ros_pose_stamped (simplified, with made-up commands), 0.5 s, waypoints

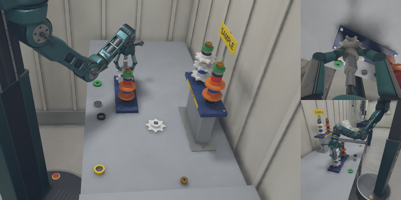R 197 519 121, 0 0 -100, 39 -92 0, 38, tips 0 -28 152, 24 14 152, -23 14 152. Base. Camera 728 -744 995, -22 75 -62, 93 35 9
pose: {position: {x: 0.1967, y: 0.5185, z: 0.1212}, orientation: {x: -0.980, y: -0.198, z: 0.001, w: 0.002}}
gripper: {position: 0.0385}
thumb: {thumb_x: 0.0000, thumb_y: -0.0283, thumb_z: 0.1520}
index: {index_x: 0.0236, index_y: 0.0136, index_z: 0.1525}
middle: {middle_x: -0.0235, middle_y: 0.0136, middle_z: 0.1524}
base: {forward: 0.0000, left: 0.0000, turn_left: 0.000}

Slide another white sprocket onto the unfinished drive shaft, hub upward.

pose: {position: {x: 0.1968, y: 0.5190, z: 0.1227}, orientation: {x: -0.980, y: -0.198, z: 0.001, w: 0.002}}
gripper: {position: 0.0472}
thumb: {thumb_x: 0.0000, thumb_y: -0.0340, thumb_z: 0.1522}
index: {index_x: 0.0291, index_y: 0.0165, index_z: 0.1528}
middle: {middle_x: -0.0292, middle_y: 0.0166, middle_z: 0.1527}
